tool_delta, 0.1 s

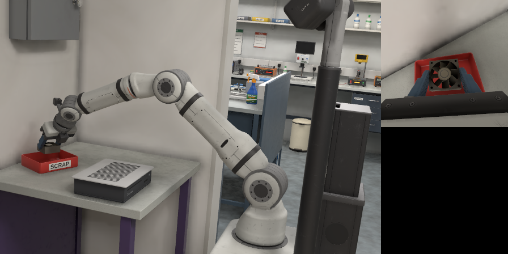R -474 461 1674, -48 72 51, 73 -1 69, 59. Camera 544, 2 21 98, 100 -8 0

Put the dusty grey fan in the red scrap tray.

R480505516500500500490
